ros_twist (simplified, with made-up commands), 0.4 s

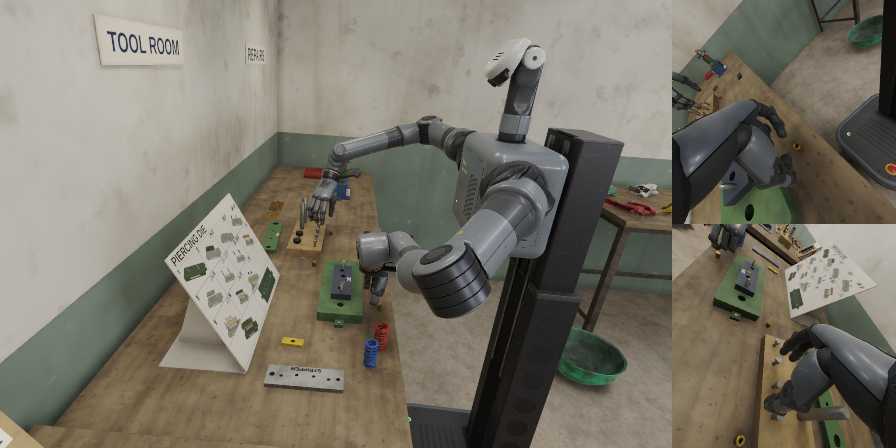R 521 -360 108, 0 0 -100, 36 93 0, 68, tips 17 5 123, 27 88 125, 6 89 125, -16 89 121. L 326 44 36, 1 4 -100, 14 99 4, 15, tips 18 -25 107, 26 -67 108, 6 -44 74, -13 -40 66. Base. Camera 385 976 633, 7 -92 -38, -99 -10 6

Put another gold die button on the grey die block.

right_twist: {linear: {x: 0.000, y: 0.000, z: 0.000}, angular: {x: 0.00, y: 0.00, z: 0.00}}
right_gripper: {position: 0.068}
right_thumb: {thumb_x: 0.000, thumb_y: 0.000, thumb_z: 0.000}
right_index: {index_x: 0.000, index_y: 0.000, index_z: 0.000}
right_middle: {middle_x: 0.000, middle_y: 0.000, middle_z: 0.000}
right_ring: {ring_x: 0.000, ring_y: 0.000, ring_z: 0.000}
left_twist: {linear: {x: -0.020, y: 0.004, z: -0.027}, angular: {x: 0.01, y: 0.01, z: -0.13}}
left_gripper: {position: 0.016}
left_thumb: {thumb_x: -0.003, thumb_y: 0.014, thumb_z: 0.003}
left_index: {index_x: 0.003, index_y: -0.018, index_z: 0.003}
left_middle: {middle_x: 0.000, middle_y: 0.000, middle_z: 0.008}
left_ring: {ring_x: 0.000, ring_y: -0.001, ring_z: 0.006}
cmd_vel: {linear: {x: 0.000, y: 0.000}, angular: {z: 0.000}}
